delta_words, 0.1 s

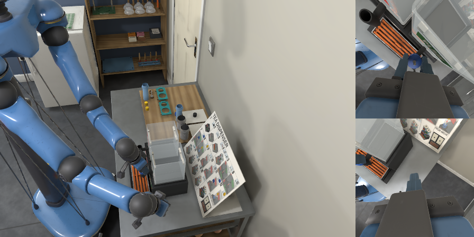R -26 994 537, 31 82 48, 84 0 -54, 0. L -130 1029 723, 22 95 23, 72 0 -69, 34. Base. Camera 1194, 2 70 72, 100 -3 0

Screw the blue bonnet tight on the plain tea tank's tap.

R right 0 open 1 L down 1 near 1 cw 17 close 4 B500500500
